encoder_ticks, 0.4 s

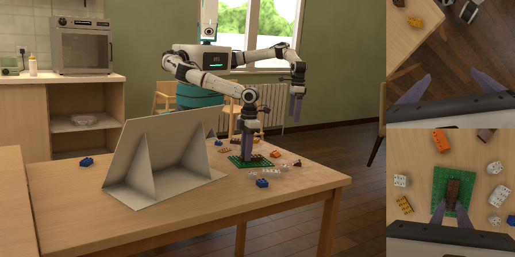R joints 84 31 -100 54 -86 77 -38, 599 -288 25, 1 0 -100, 87 -49 0, 30. L joints 108 34 -118 84 -73 75 -94, 527 209 119, 0 0 -100, -66 75 0, 128. Torso joints 274. Base. Camera 1370 -1367 482, -69 68 -26, 70 72 4
3007,2404,914,2666,1064,2922,1621,30,3273,2429,707,3001,1219,2897,976,128,274,0,0,2048

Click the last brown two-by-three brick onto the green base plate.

3014,2412,914,2683,1062,2924,1630,46,3262,2429,708,2938,1226,2906,973,128,273,0,0,2048
